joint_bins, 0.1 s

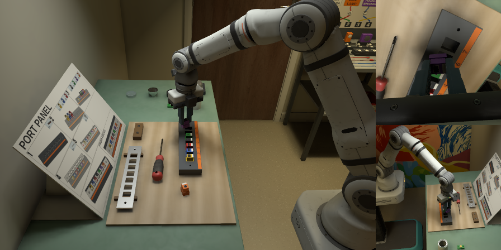R joints 43 33 92 0 56 20, 479 -387 94, -1 1 -100, -89 -46 0, 20. Torso joints 461. Base. Camera 529 409 674, -6 -80 -60, -100 5 3

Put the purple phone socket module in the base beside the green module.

129 127 131 128 126 155 0 128 128 128 128
